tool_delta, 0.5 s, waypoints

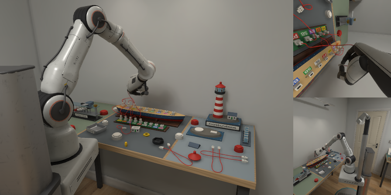R -40 369 1306, 34 62 71, -93 14 33, 0, tips 25 53 154, 26 80 157, 9 64 89, -14 62 79, -31 59 72. Base. Camera 534, -1 29 96, 100 2 0

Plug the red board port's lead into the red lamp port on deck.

R542522549489513531500t504525486i506475484m500500500r500501499l501500500 B500500500
